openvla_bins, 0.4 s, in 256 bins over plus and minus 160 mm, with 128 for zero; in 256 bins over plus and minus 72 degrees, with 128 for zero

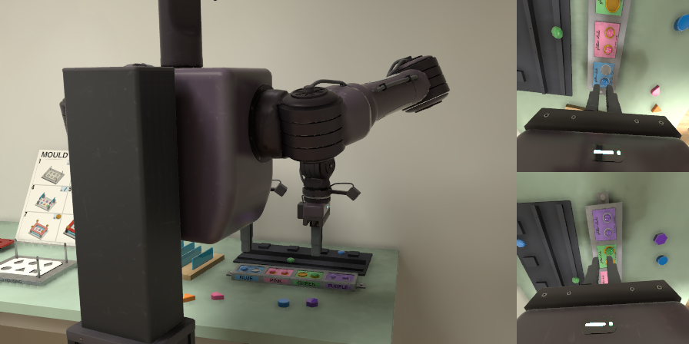R 140 186 1296, 1 98 18, -27 17 -95, 13. L -28 182 1332, 1 98 18, -27 18 -94, 12. Base. Camera 497, -1 -98 -18

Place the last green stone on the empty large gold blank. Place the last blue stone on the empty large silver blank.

153 103 195 128 126 128 67 165 113 144 128 126 127 67 128 128 128
